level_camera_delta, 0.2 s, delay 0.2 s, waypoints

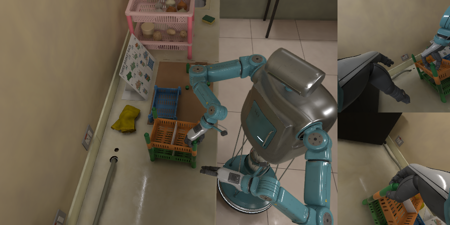R 56 1147 621, -1 100 -1, -95 -2 -31, 16, tips 15 30 124, 22 62 125, 4 61 125. L 129 1023 417, -35 84 41, 89 43 -14, 96, tips 16 13 123, 21 -104 125, 4 -107 125. Base. Camera 1418, -5 81 58, 100 6 0

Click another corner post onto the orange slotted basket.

R500500500501499499504t500498500i500503500m500502500 L499499500500500500500t500500500i501499499m500500500 B500500500
